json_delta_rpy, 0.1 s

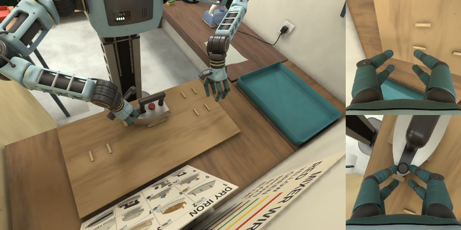R 413 -151 885, -14 31 -94, 91 41 0, 20, tips 19 -18 131, 19 18 131, -19 18 131, -19 -18 131. L 503 230 934, 43 0 -91, -91 0 -43, 40, tips 19 28 131, 19 -28 131, -19 -28 131, -19 28 131. Base. Camera 803 -249 1507, -42 36 -83, 49 86 13

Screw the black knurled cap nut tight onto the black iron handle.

{"right": {"position": {"x": -2.0, "y": -0.7, "z": 0.2}, "rotation": {"roll": 0.0, "pitch": 0.1, "yaw": -7.2}, "grip": 0.04, "thumb": {"thumb_x": 0.0, "thumb_y": 2.2, "thumb_z": -1.2}, "index": {"index_x": 0.0, "index_y": -3.9, "index_z": -1.8}, "middle": {"middle_x": 0.0, "middle_y": -3.0, "middle_z": -1.5}, "ring": {"ring_x": 0.0, "ring_y": 3.4, "ring_z": -1.5}}, "left": {"position": {"x": 0.1, "y": 0.3, "z": -0.1}}}
